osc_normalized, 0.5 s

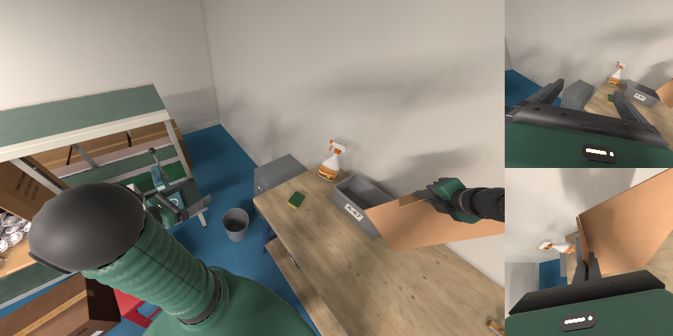R 700 -168 370, 61 26 -75, -20 -86 -46, 3. L 245 440 344, 97 5 -23, 6 -100 4, 110. Base. Camera 95 53 834, 54 45 -71, 64 -77 0

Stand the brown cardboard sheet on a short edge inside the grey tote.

[0.083, 0.203, 0.040, -0.258, -0.309, 0.352, 1.00, 0.000, 0.002, -0.001, 0.000, 0.000, 0.000, -1.00, 0.000, 0.000, 0.000]
